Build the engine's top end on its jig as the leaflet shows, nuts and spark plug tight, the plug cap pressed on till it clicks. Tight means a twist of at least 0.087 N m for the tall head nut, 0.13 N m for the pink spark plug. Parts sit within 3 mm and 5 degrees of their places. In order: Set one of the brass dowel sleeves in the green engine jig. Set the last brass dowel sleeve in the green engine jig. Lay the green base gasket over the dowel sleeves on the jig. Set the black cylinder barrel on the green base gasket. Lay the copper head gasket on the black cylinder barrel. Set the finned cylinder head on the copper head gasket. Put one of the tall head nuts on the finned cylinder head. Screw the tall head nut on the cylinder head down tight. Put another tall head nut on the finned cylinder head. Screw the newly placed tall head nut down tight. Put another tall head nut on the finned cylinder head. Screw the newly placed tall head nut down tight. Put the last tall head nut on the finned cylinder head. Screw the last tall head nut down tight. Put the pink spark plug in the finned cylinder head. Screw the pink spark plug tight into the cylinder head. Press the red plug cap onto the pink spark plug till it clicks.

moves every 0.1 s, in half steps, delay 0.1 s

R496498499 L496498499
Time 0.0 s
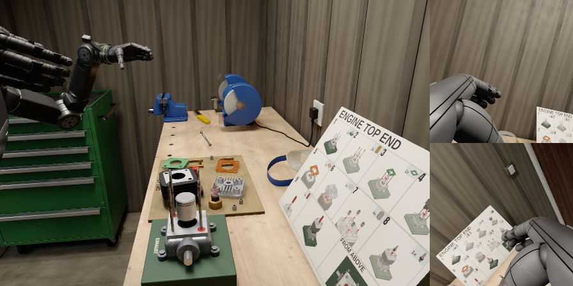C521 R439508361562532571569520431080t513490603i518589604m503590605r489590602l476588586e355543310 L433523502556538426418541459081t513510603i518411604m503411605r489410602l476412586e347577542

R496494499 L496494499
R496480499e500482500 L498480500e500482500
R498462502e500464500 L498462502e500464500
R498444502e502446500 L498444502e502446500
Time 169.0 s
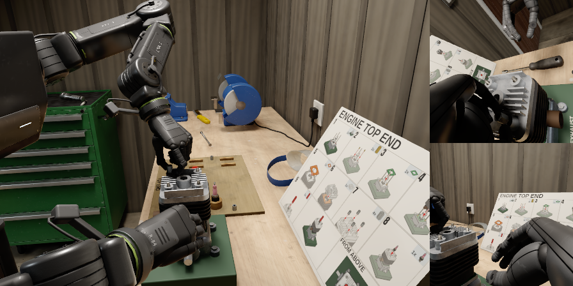C521 R480572348495563578586464535011t513527605i518551605m503551605r490552602l477553592e395555273 L473569391498600500414499550007t515474590i515446592m505464561r492466554l481466547e458496473

L496498499500354498500l500500501e519420334
L496498501502354498500r500500501l500500501e494394315
L495498505504354499500i500501500r500500501l501501502e469394310
L495496505505386497500l501501502e464422352
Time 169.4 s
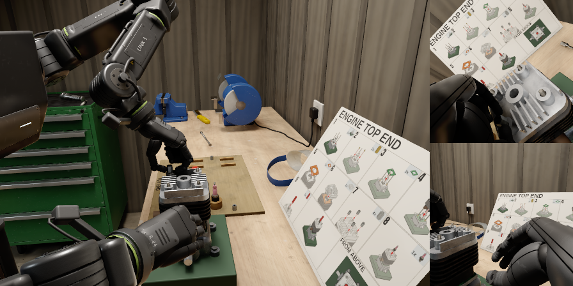C521 R480572347495562578586464535011t513527605i518551605m503551605r490552602l477553592e395555273 L473570390499600498404498471007t515474590i515446592m505463562r492466555l482467549e459482446

L495494505505430497500
hold
L499498506
hold
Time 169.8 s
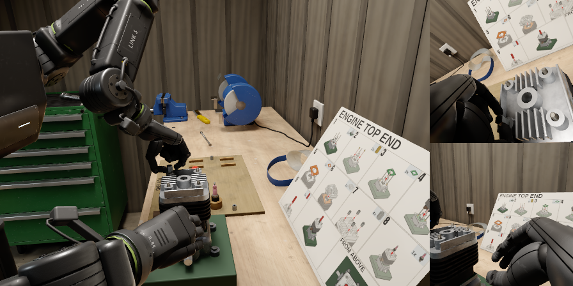C521 R480572347495562578586464535011t513527605i518551605m503551605r490552602l477553592e395555273 L473569391500600500418500443007t515474590i515447592m505463562r492466556l482467550e456477435

hold
L498500500500502500500t500501500i500504500
L498500500500504500500i501505500
L500500502500506500500i501505500
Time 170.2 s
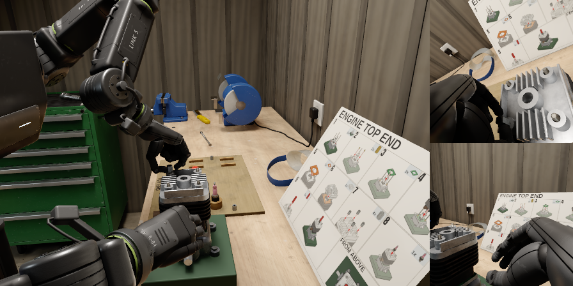C521 R480572347495562578586464535011t513527605i518551605m503551605r490552602l477553592e395555273 L473569391500600500417500444006t515475590i515449592m505463562r492466556l482467550e456477435

L499498504500510500500i501505500
L499498504500526500500i500505500
L500498502500546500500i500505499e496490528
L500500500498582500500t500499500i500502499
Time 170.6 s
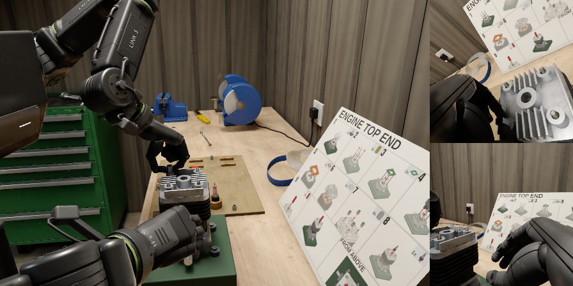C521 R480572347495562578586464535011t513527605i518551605m503551605r490552602l477553592e395555273 L473569391500600500411500455004t515475590i515454592m505463562r492466556l482467550e456476437

L498500500500612502500t500495499i501504497m500500499r500500498l500500499e500502594
L498498500498634502500t501492497i502506495m500500497l500500498e510542645
L498498502500644500500i502507495r500500497l501500498e513584680
L498498502498646500500t501492497i501509495m500500497l501500498e504606684
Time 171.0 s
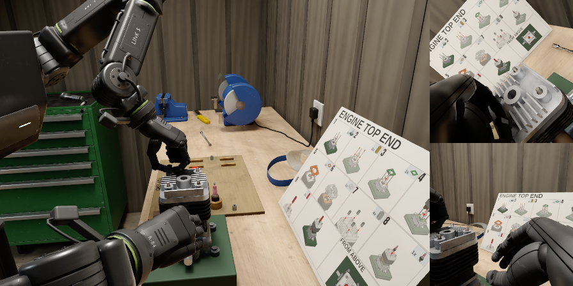C521 R480572347495562578586464535011t513527605i518551605m503551605r490552602l477553592e395555273 L473569390499600501402498522002t515473590i517454592m505463560r492466553l482467548e457480456

L498498502498642498500m500500497r500500498l501500498e489598655
L498500502496630497500r500500498l500500498e482572611
L498500502496618499500m500500497r500500498l500500498e482528560
L498498502496606499500r500500498l500500498e489504524
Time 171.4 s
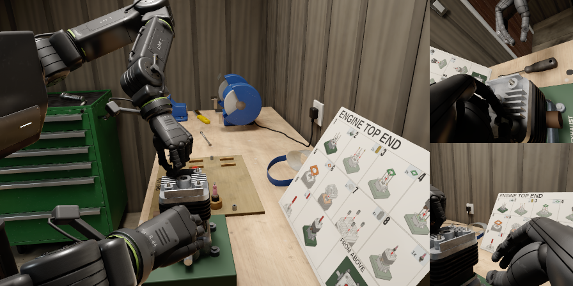C521 R480572347495563578586464535011t513527605i518551605m503551605r490552602l477553592e395555273 L473570390500600502445498584001t514472590i517453592m505463556r492467551l482467546e455493476

L500498500496598499500e501526516
L500498500496594499500t501494498m501500498r500500498l500499499e512570521
L500498500496596501500
L498498502498610502500
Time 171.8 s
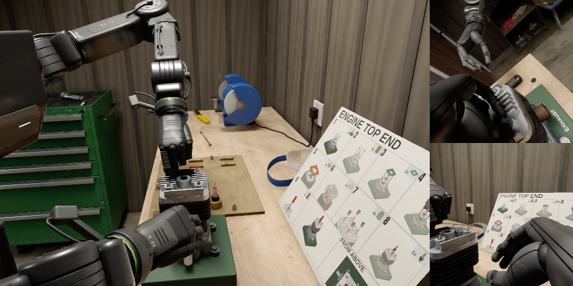C521 R480572347495563578586464535011t513527605i518551605m503551605r490552602l477553592e395555273 L473569389501600501498499600001t515472590i517454592m506463554r492467549l482466544e456500479

L498498502498626502500
L496498501498640502500t501494497m500499499r500499499l500499499e542560433
L496498501497638504500e542534415
L496498501497602504500
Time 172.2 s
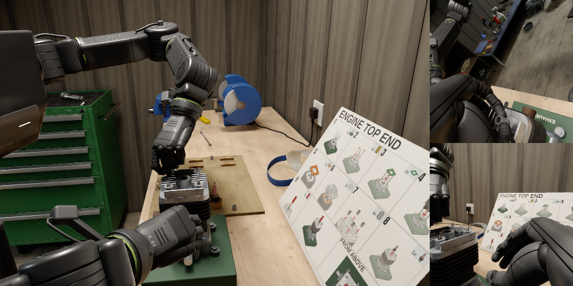C521 R480572347495563578586464535011t513527605i518551605m503551605r490552602l477553592e395555273 L473569389501600501566499575001t515472590i517453592m506462553r492466548l482465543e462511472

hold
Lt501494497r499499499
hold
hold
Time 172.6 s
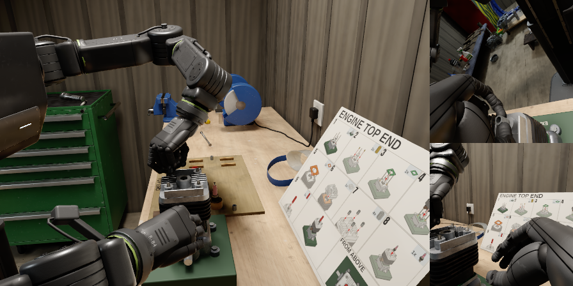C521 R480572347495563578586464535011t513527605i518551605m503551605r490552602l477553592e395555273 L472569389500600500582500557001t515472590i517454592m506462553r491465547l482465543e464512467

hold
L498498502500498500500t501497499i500505498
L500498502500492500500t500499500i500501500
L500498502500474500500t500501500i500499500
L500498502500450500500t500502500i500498500
L502500502500414500500t500503499i500498499e474478556
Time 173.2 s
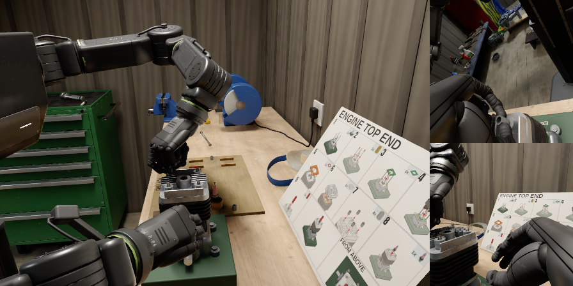C521 R480572347495563578586464535011t513527605i518551605m503551605r490552602l477553592e395555273 L473569389500600500577500563003t515473590i517452593m506462553r491465547l482465543e463511469

L501498504500386500500t500503500i500497500
L501498504500370500500i500497500
L499498504498370500500t500500501e462414537
L500496502496380499500t500499500e468400508
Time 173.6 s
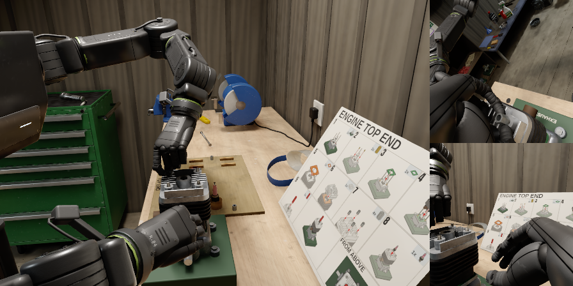C521 R480572348495563578586464535011t513527605i518551605m503551605r490552602l477553592e395555273 L474570390501600502525498597008t515476590i517449593m506462553r491465547l482465543e457503478

L498496502496392501500i499497500m500501503r500500501l500500501e476406489
L494496501498402502500t500499500i499498499m500501506r500501503l501502503
L493498503500396502500i499499499m500502506r500501506l500502504
L497498504498380500500i499500499m499500505l500501502
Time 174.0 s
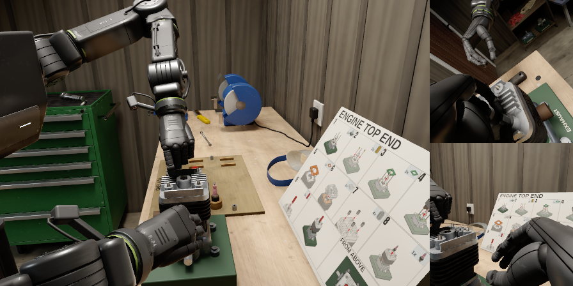C521 R480572347495562578586464535011t513527605i518551605m503551605r490552602l477553592e395555273 L473570390499600501464498593007t515475590i516447592m506463557r491466549l482467545e454492477

L501496504498364498500m499500504r500500503l500500501
L502496502497356495500r500500502l501500501e542516425
L500496502499354496500r500500502e537468377
L496498499501354496500l500500501e520422337
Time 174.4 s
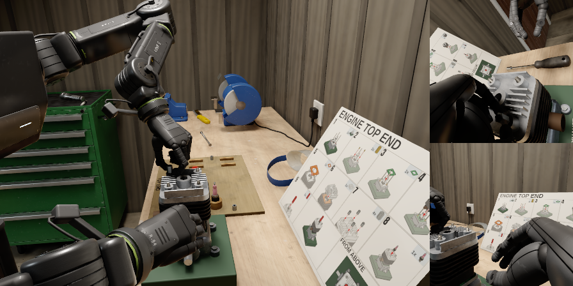C521 R480572348495563578586464535011t513527605i518551605m503551605r490552602l477553592e395555273 L473569391498600500410498543007t515474591i515447591m505464562r491466554l482467547e460495468

L496498501503354496500l500500501e495396313
L493496503504354499500m500500501r500500501l500500501e469394308
L495494505505380497500l500500501e463420348
L495494505504426499500l500500502
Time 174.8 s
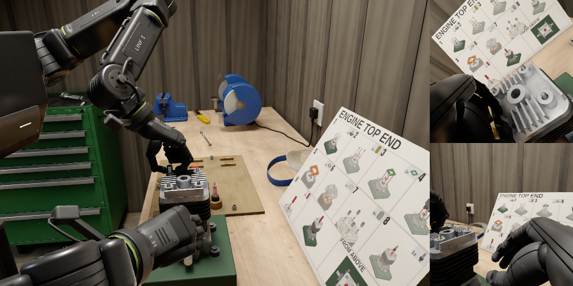C521 R480572347495562578586464535011t513527605i518551605m503551605r490552602l477553592e395555273 L473570390499600499407499463007t515474591i515447591m505464562r491466555l482467549e457478439

L497496505502466498500
hold
L499500504
hold
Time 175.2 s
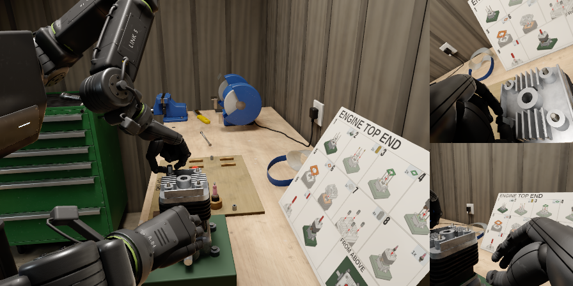C521 R480572347495563578586464535011t513527605i518551605m503551605r490552602l477553592e395555273 L473569391500600499418500443007t515474591i515447591m505464562r491466556l482467550e456476435

Lt500501500i500503500
L498500502500504500500i500505500
L499500504500506500500
L499500504500508500500i501505500
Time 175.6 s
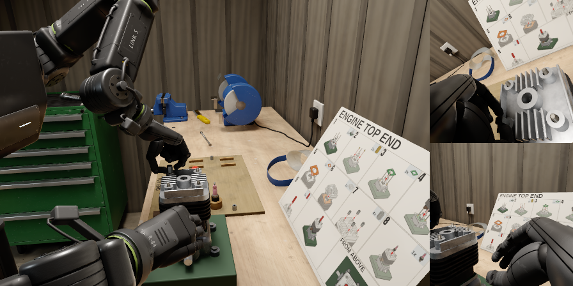C521 R480572347495562578586464535011t513527605i518551605m503551605r490552602l477553592e395555273 L473569390500600500418500443006t515475591i515450592m505464562r491466556l482467550e456476435

L499498504500512500500i501505500
L498498502500526500500i501505500e496492511
L500498502500548500500
L500500502500584500500t500497499i500502498m500500499r500500499l501500499
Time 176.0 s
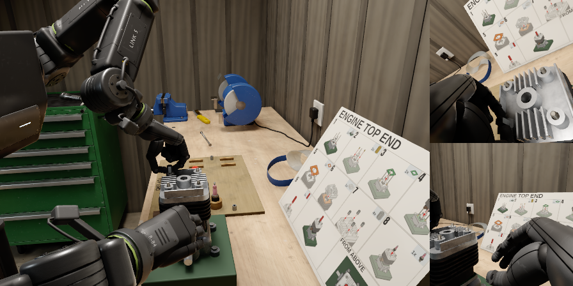C521 R480572347495562578586464535011t513527605i518551605m503551605r490552602l477553592e395555273 L473569391500600500412500452004t515475591i516454593m505464562r491466556l482467550e455475436

L500500500500616500500t500494497i500505496m500500498r500500498l501500498e502506600
L498498500500636500500t500491496i501507495m500500497r500500497e513546649
L498498500498644500500m500500497l501500498e515586680
L498498500498644500500i502508496m500500497r500500498l501500498e505610687
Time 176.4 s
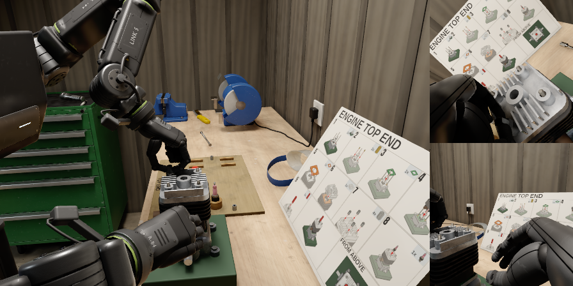C521 R480572347495562578586464535011t513527605i518551605m503551605r490552602l477553592e395555273 L473569390499600501401499514002t514473590i516454591m505464560r491466553l482467548e457480457

L498498502498642500500m500500497r500500498e490598653
L498498502498628500500r500500498l500500498e481566604
L496498501496614499500t502493498m500500497r500500498l500500498
L498498500496602499500e488496518
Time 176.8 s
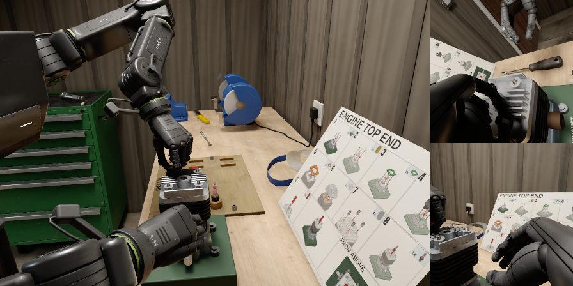C521 R480572347495563578587464535011t513527605i518551605m503551605r490552602l477553592e395555273 L473570390499600502440498580000t514472589i520454592m505464557r492466551l483467546e455492476

L500498500496594499500m500500498r500500498l500499498e501522515
L500498500496592499500e512568523
L500498500496592499500i498509494m500499498r500499498
L498498502498608502500
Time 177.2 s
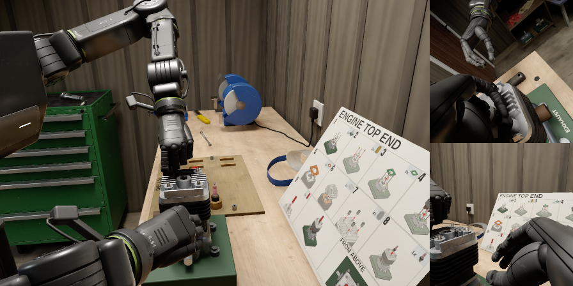C521 R480572347495562578586463535011t513527605i518551605m503551605r490552602l477553592e395555273 L473569389501600502490499600000t514472590i520454592m505464554r492466549l482466544e455499479

L496498501498624502500
L496498501497638504500t502494497i502509495r500499499l500499499e544568435
L494498501497640504500e544536413
L496498501497604504500
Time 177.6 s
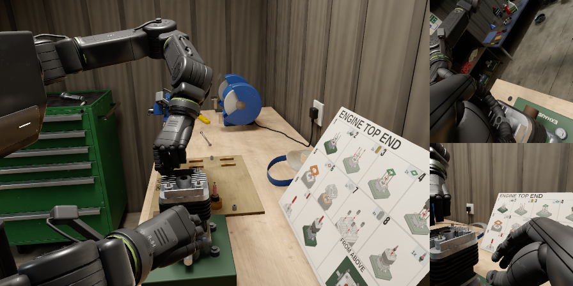C521 R480572347495563578586464535011t513527605i518551605m503551605r490552602l477553592e395555273 L473569389501600501557498582001t516472590i516453592m505463553r492465548l482466543e462511472

L496498501498560502500
hold
hold
hold
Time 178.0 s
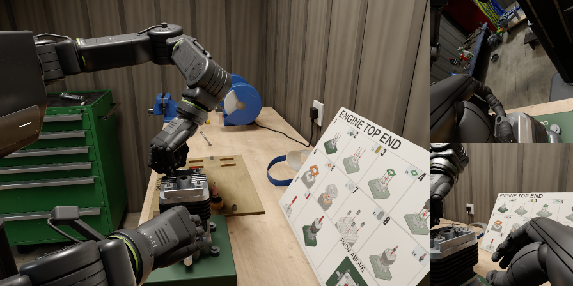C521 R480572347495562578586464535011t513527605i518551605m503551605r490552602l477553592e395555273 L473569389501600499582500557001t516472590i516454592m505463553r492465547l482465543e464511466

hold
L497498504500498500500t500497499i500506497r500499500
L497498504500492500500t500499500i500501500r500499500
L500498502500474500500t500501500i500499500r500501500
L500498502500450500500t500502500i500498500r500501500
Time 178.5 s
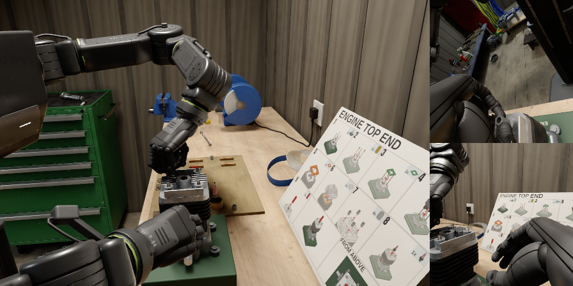C521 R480572347495562578586464535011t513527605i518551605m503551605r490552602l477553592e395555273 L472569389500600500581500559002t516473590i516453593m505463553r492464547l482465543e463511467

L502498502500414500500t500502499i500498499e475480554
L501498504500386500500t500503500i500497500
L501498504500370500500i500497500e460436559
L501498504498368500500t501500500
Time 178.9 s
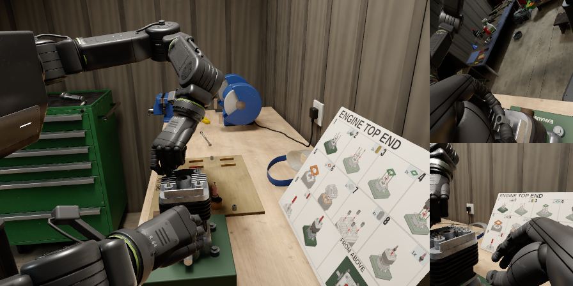C521 R480572347495562578586464535011t513527605i518551605m503551605r490552602l477553592e395555273 L473570389501600501543498590007t516476590i516450593m505463553r492465547l482465543e459506477

L500498502496378499500
L496496501496392501500t500499500i500497500m500501504r500500503l500500502e478424498
L494496501498404502500t498499500i499498499m500500505r500501503l500501502e493484507
L493498503498398502500m500500505l500502505e505540513
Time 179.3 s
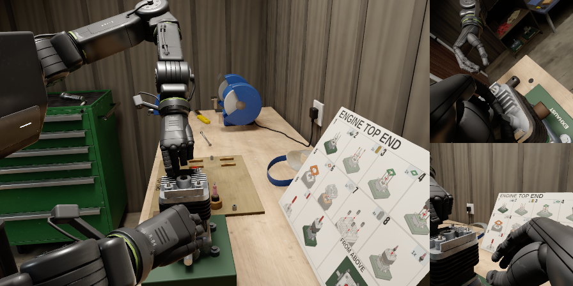C521 R480572347495562578586464535011t513527605i518551605m503551605r490552602l477553592e395555273 L473570390500600501476499597007t516475590i516447592m505463555r492465549l482465544e454493478

L499498504498380498500m500500505r500501505l500501503
L503496505499362496500m500500504
L502494502499354496500m500501503l500500501e542496415
L498496500498354498500m500500502r500500502l501500503e537444369
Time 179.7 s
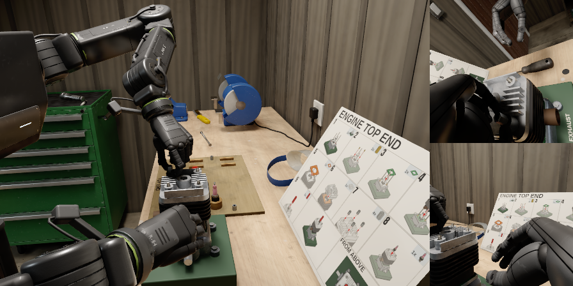C521 R480572348495563578586464535011t513527605i518551605m503551605r490552602l477553592e395555273 L473570391498600501420498561007t515474590i515447592m505463561r492467554l482467547e458500474

L496498501501354496500e520400331
L495498503503354496500e497384314
L497496505505354497500e473388311
L497494505505382497500e465418350
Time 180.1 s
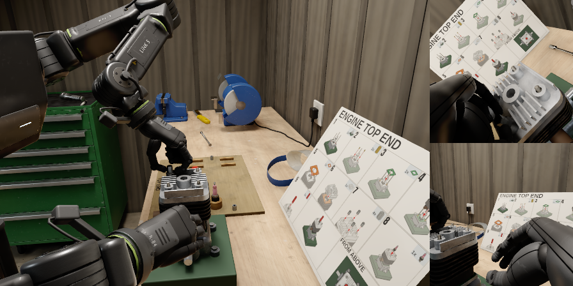C521 R480572347495562578586464535011t513527605i518551605m503551605r490552602l477553592e395555273 L473570390499600498402498482007t515474590i515447592m505464562r492467556l482467550e460484447

L497496505502426498500
hold
L499498506502490500500
hold
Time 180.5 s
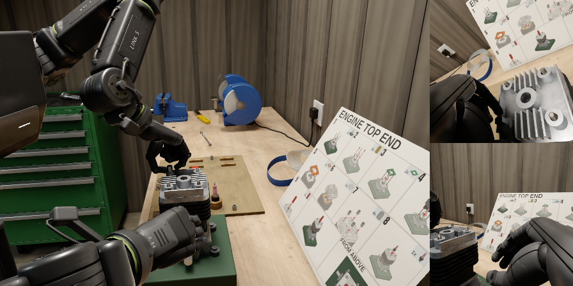C521 R480572347495562578586464535011t513527605i518551605m503551605r490552602l477553592e395555273 L473569391500600499418499443007t515474590i515447592m505464562r492467556l482467550e457478436

hold
L498498500500502500500t500501500i500503500e494490491
L498498502500504500500i501505500e490486490
L498498502500506500500
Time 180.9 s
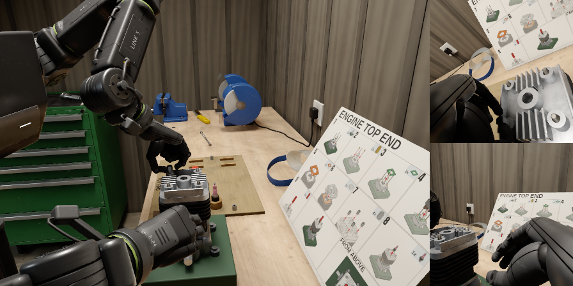C521 R480572347495562578586464535011t513527605i518551605m503551605r490552602l477553592e395555273 L473569391500600500418500443007t515475590i515448592m505464562r492467556l482467550e456477435

L497498504500510500500i501505500
L497500504500526500500i500505500
L499500504500546500500i500505500
L500500502500582500500t500498500i500502499e495488554
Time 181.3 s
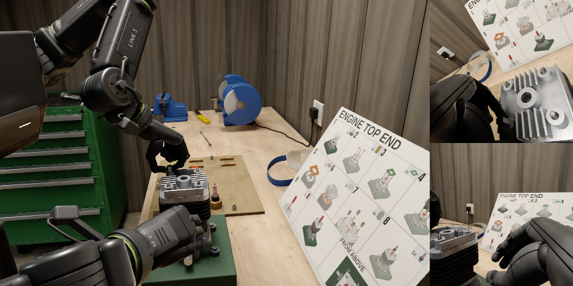C521 R480572347495562578586464535011t513527605i518551605m503551605r490552602l477553592e395555273 L473569391500600500413500451004t515475590i516453592m505464562r492467556l482467550e455475436

L500498500498612500500t500495499i501503497m500500498r500499498l500500498e502502594
L498498498498634500500t501492497i502506495m500500497r500500497e514542644
L498498500498644500500l500500498e517586681
L498500502498646500500t500492497i501509496m500500497r500500498l500500498e507612687
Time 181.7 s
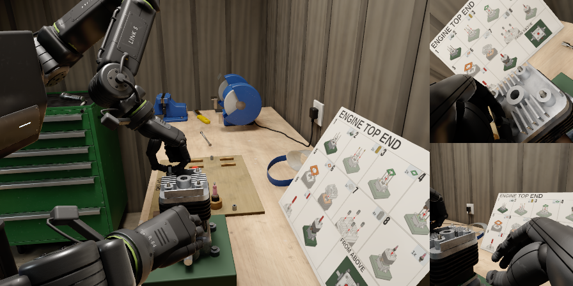C521 R480572347495562578586463535011t513527605i518551605m503551605r490552602l477553592e395555273 L473569390499600500401499511002t515473590i517453591m505464560r492466553l482467548e457480456

L499500504498642500500r500500498e490604659
L499500504498628498500t500493497m500500497r500500498l500500498e483564607
L497500504496612499500r500500498
L500500502496598499500i501508495m500500497r500500498l500499498e487488516
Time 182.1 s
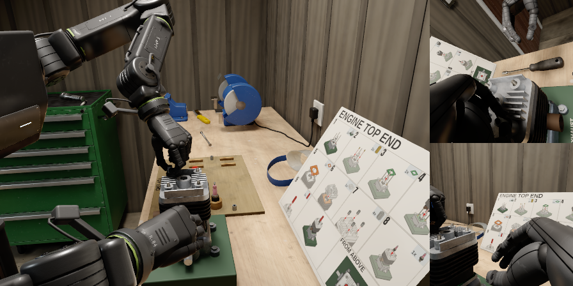C521 R480572347495563578586464535011t513527605i518551605m503551605r490552602l477553592e395555273 L473569390499600502438498579001t515472590i516453592m505463557r492467551l482467546e455491476

L502498502496590499500r499500498e498512512
L502498500496588499500e509564526
L502498500496590499500i502509495m500499498r500499498l500499498e519604528
L500498500498602502500
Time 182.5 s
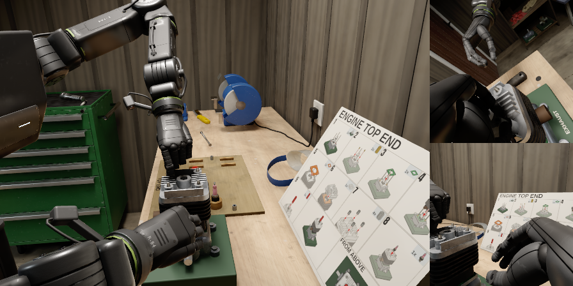C521 R479572347495562578586463535011t513527605i518551605m503551605r490552602l477553592e395555273 L473569389501600501486499599001t516472590i515453592m505463554r492467549l482466544e455498479

L500498502498620502500
L498498502499634504500
L496498501497642504500t499494497r499499500e542544421
L496498499497616504500
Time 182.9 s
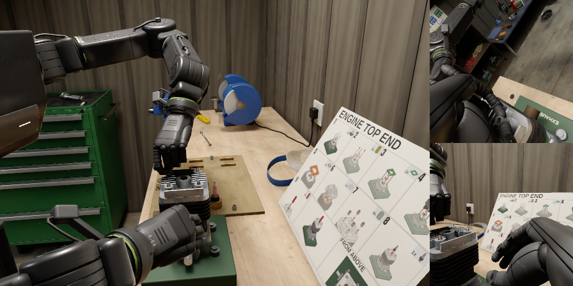C521 R480572347495563578586464535011t513527605i518551605m503551605r490552602l477553592e395555273 L473569389501600501552498586001t516471590i517453592m505462553r492466547l482465543e461511473

L496498499497572504500
L498498500500532502500
Lr500499499
hold
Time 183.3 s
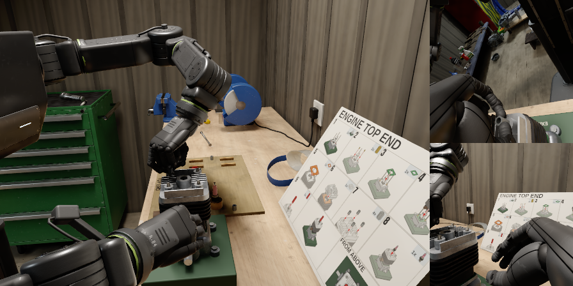C521 R480572348495563578586464535011t513527605i518551605m503551605r490552602l477553592e395555273 L472569389500600500582500557001t515472590i517454592m505462553r491465547l482465543e464512467

hold
L498498500500498500500t500496498i500506496
L498498500500492500500t500499499i500502499
L500498500500472502500t500501500i500499500
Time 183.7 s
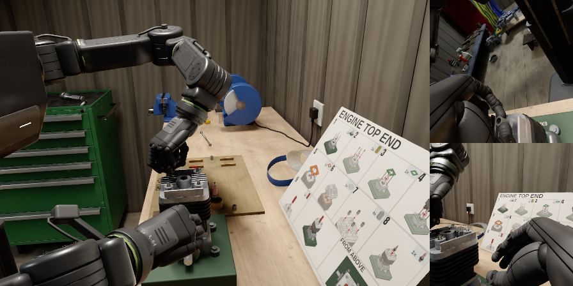C521 R480572348495563578586464535011t513527605i518551605m503551605r490552602l477553592e395555273 L472569389501600500582500558002t516472590i516454592m505462553r491464547l482465543e464512467

L500498500500448502500t500501500e487492532
L502498500500414500500t500502500i500498500
L500498502500386500500t500502500i500497500e464458566
L499498504500370500500t500503500i501496500
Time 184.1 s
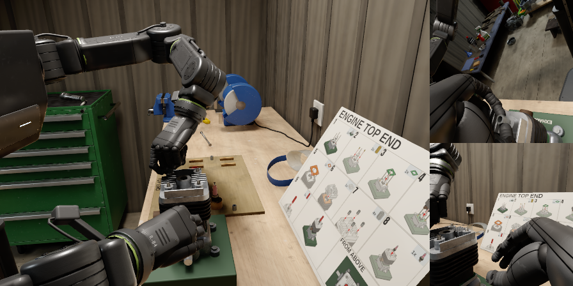C521 R480572347495562578586464535011t513527605i518551605m503551605r490552602l477553592e395555273 L473569389501600501552499585005t516475590i516451592m505462553r491464547l482465543e460509474

L499498504498368500500t500502500i500497500
L499496504498378500500t499499500i499497500m500501504r500500503l500501501
L497496504496390501500m500500505r500501503l500502504e477416493
L495496503498400502500i498499499m500500505r500502506l500501503
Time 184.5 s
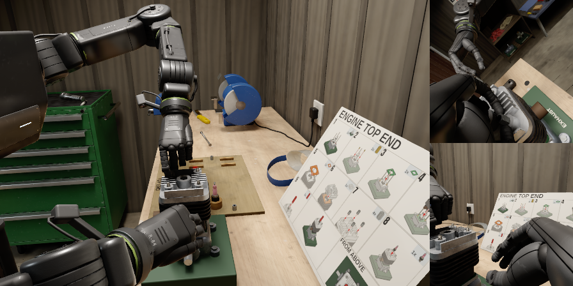C521 R480572348495563578586464535011t513527605i518551605m503551605r490552602l477553592e395555273 L474569390500600502483499598007t515475590i516447592m505463556r491465549l482466544e455495478

L495498503498394502500m500500505r500500503l501502503
L498498502498378500500m500500504r500500503l501501503
L502496502498362498500m500500502e534526452
L502496502499354496500m500500502r500500502e542506415
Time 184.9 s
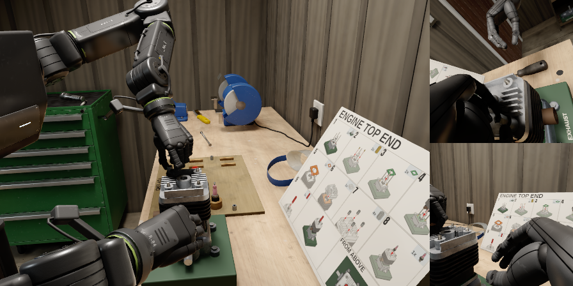C521 R480572348495563578586464535011t513527605i518551605m503551605r490552602l477553592e395555273 L473570390498600501426498567007t515475590i515447591m505463561r492466553l482468548e456496476

L498496502499352496500l500500501e536460371
L496498501501354496500r500500501l500500501e519422334
L496496501503354496500l500500501e495396313
L495496503504356499500r500501501e469396310
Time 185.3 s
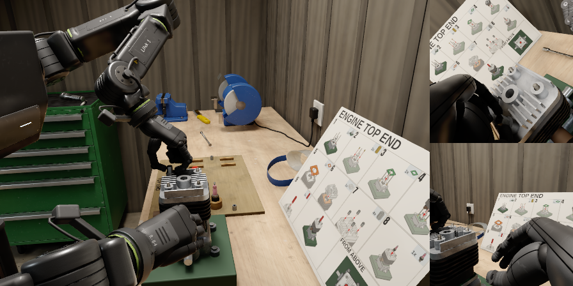C521 R480572347495563578586464535011t513527605i518551605m503551605r490552602l477553592e395555273 L473569390499600498400498491007t515475590i515447591m505463562r492466555l482468549e461486453

L495496505505386497500e462424352
L495496505504430499500
hold
hold
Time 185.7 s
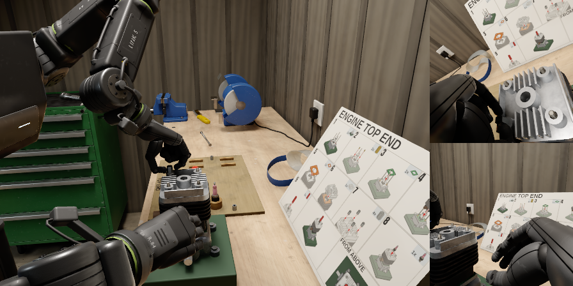C521 R480572347495562578586464535011t513527605i518551605m503551605r490552602l477553592e395555273 L473569390500600499417500444007t515475590i515447591m505463562r492466555l482468550e456477435

hold
hold
L498498500500502500500t500497500i501504500
L498498500500504500500t500496500i501505500
